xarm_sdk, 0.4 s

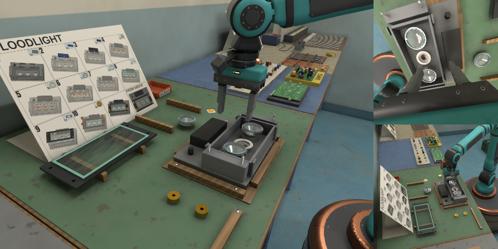R 447 429 116, 1 0 -100, 95 31 1, 63. Camera 86 911 388, 66 -59 -47, -65 -76 4
arm.set_servo_cartesian([447.2, 428.8, 116.0, 179.6, 0.2, 107.8])
arm.set_gripper_position(490)

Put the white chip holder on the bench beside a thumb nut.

arm.set_servo_cartesian([408.2, 428.3, 106.6, 180.0, 0.0, 107.8])
